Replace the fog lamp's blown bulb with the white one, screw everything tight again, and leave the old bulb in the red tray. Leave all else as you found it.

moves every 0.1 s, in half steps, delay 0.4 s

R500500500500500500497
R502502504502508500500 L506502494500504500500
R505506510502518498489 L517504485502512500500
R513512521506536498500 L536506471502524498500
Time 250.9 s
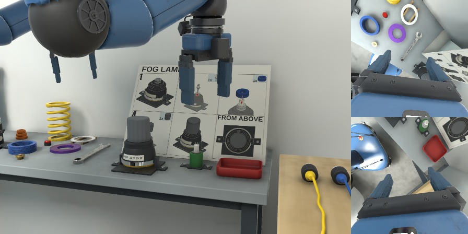C510 R516522425501599511577492564094e467488360 L426516504508599513597490521094e382485433

R520520532512558499486 L557510458504536498500
R523526542516574499500 L572514447506544498500
R527528546518582501492 L579516440506550498500
R529526548520582501500 L581516438506552498500
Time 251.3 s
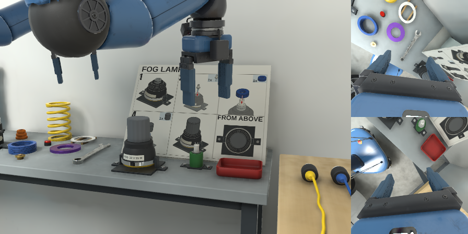C510 R517523427503599512583491555083e467488360 L429517502509599513598489514094e382486432

R525524546522576502497 L581516438508552499500
R519518536520560503500 L581516440508552499500
R513512521514540503500 L581516440510550497500
R507506511508522501500 L579516440510548497500
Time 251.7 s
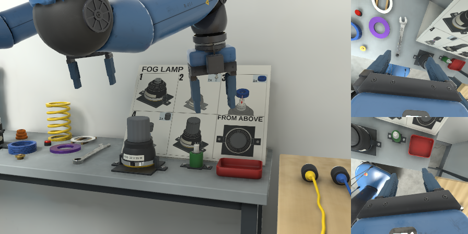C510 R523529437513597521599488493065e468487362 L447520488515598513596489474094e385487426

R502502504504508500500 L574518441508544499500
L559518454508534499500
L540520469506524496500
L523518484502514498500
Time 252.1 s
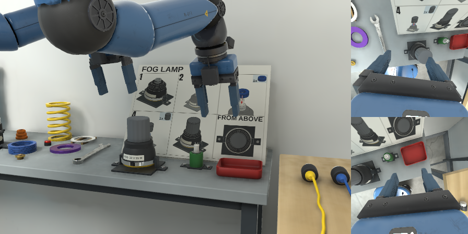C510 R526532442519595525592493461062e468487364 L463524476520597514582491443094e387486423

L508512495
L500506500
L498502500500500498500
hold
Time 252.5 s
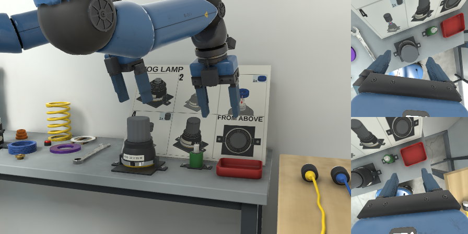C510 R526533443519595526591493459062e468487363 L475528467524596514566494425094e391486421

L500500500
hold
L500508500498500506500
L500522500493500514500
